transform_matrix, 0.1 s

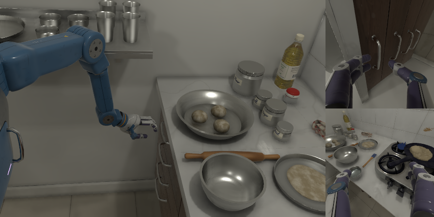R 632 -235 441, 74 47 -48, 56 -82 7, 126, tips 0 -75 146, 12 74 147, -12 74 147. L 537 588 91, 75 24 -62, -63 0 -77, 39, tips 0 28 146, 12 -28 147, -12 -28 147. Camera 377 -431 967, 16 79 -59, 99 -14 8
right matrix: 0.366 0.565 0.739 0.632 0.324 -0.822 0.468 -0.235 0.872 0.068 -0.484 0.441; gripper: 0.126; thumb: 0.000 -0.075 0.146; index: 0.012 0.074 0.147; middle: -0.012 0.074 0.147
left matrix: 0.186 -0.635 0.750 0.537 -0.971 -0.001 0.240 0.588 -0.152 -0.773 -0.616 0.091; gripper: 0.039; thumb: 0.000 0.028 0.146; index: 0.012 -0.028 0.147; middle: -0.012 -0.028 0.147

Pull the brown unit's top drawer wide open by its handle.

right matrix: 0.367 0.566 0.738 0.632 0.323 -0.822 0.469 -0.235 0.872 0.067 -0.485 0.440
left matrix: 0.186 -0.635 0.749 0.562 -0.971 -0.001 0.241 0.594 -0.152 -0.772 -0.617 0.069; gripper: 0.031; thumb: 0.000 0.023 0.146; index: 0.012 -0.023 0.147; middle: -0.012 -0.023 0.147
